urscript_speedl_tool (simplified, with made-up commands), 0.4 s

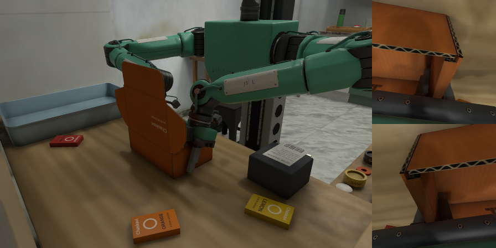R -157 401 774, -31 92 -22, 67 5 -74, 17. L -3 401 604, -26 92 -28, 64 -5 -76, 17. Base. Camera 423, -1 41 91, 100 2 0

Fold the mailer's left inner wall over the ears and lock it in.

right: speedl(in_tool([-0.030, -0.010, -0.128, -0.03, 0.13, 0.07]), a=5)
right: rq_move(166)
left: speedl(in_tool([-0.041, 0.002, -0.124, 0.04, 0.14, -0.03]), a=5)
left: rq_move(166)
set_base([0.000, 0.000, 0.000])
